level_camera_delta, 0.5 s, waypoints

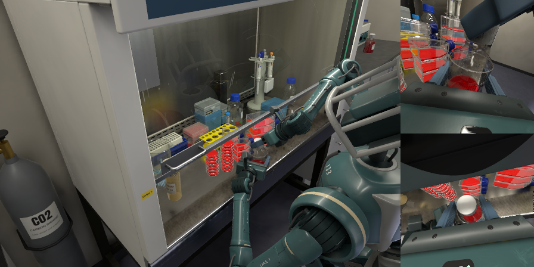R 203 599 910, -52 67 53, 71 -1 70, 54. L 209 682 921, 46 6 89, 89 1 -46, 71. Camera 1535, -3 51 86, 100 5 0

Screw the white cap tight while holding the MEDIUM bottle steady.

R500501500498430498500 L500500500500500500490
